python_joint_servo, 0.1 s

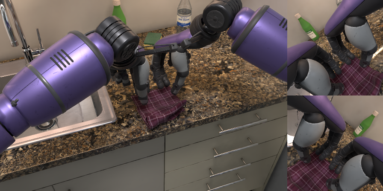R joints 51 11 -44 81 38 -77 19, 861 -24 52, -12 9 -99, 89 45 -7, 30, tips 26 54 218, 41 110 219, 11 110 219, -17 71 115, -37 68 105. L joints 61 24 -66 92 39 -75 57, 843 76 52, -8 -12 -99, -99 10 6, 30, tips 26 -54 217, 41 -110 220, 11 -110 219, -17 -70 116, -37 -68 104. Torso joints 589. Camera 113 202 713, 73 -13 -67, -21 -98 -4
right.servo_j([0.894, 0.196, -0.769, 1.413, 0.670, -1.347, 0.338])
right.gripper.move(0.030)
right.move_thumb(0.026, 0.054, 0.218)
right.move_index(0.041, 0.110, 0.219)
right.move_middle(0.011, 0.110, 0.219)
right.move_ring(-0.017, 0.071, 0.115)
right.move_little(-0.037, 0.068, 0.105)
left.servo_j([1.066, 0.423, -1.154, 1.598, 0.686, -1.304, 0.998])
left.gripper.move(0.030)
left.move_thumb(0.026, -0.054, 0.217)
left.move_index(0.041, -0.110, 0.220)
left.move_middle(0.011, -0.110, 0.219)
left.move_ring(-0.017, -0.070, 0.116)
left.move_little(-0.037, -0.068, 0.104)
torso.move(0.589)

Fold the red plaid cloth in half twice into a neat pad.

right.servo_j([0.892, 0.197, -0.769, 1.415, 0.667, -1.346, 0.339])
right.move_little(-0.037, 0.068, 0.104)
left.servo_j([1.066, 0.424, -1.155, 1.598, 0.683, -1.304, 1.000])
left.move_thumb(0.026, -0.053, 0.218)
left.move_index(0.042, -0.110, 0.219)
left.move_middle(0.012, -0.110, 0.219)
left.move_ring(-0.017, -0.070, 0.115)
left.move_little(-0.037, -0.069, 0.103)
